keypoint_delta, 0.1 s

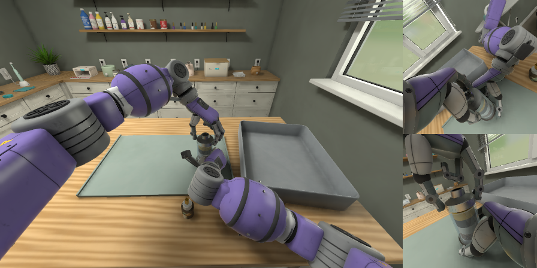R 10 405 410, -39 65 65, 80 -10 59, 57, tips 16 10 124, 24 77 125, 7 87 125, -10 43 56. L 13 311 410, -1 100 0, -95 -1 30, 57, tips 16 -10 124, 24 -82 126, 7 -82 126, -10 -42 56. Base. Head 1 35. Camera 434, 0 58 81, 100 0 0

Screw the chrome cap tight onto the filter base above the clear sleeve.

R500502500512501509489503491t498530494i498486497m500485497r500499501 L498500499493501474512499526t500503500i500497500m500498500r500501500 B500500500 E500500
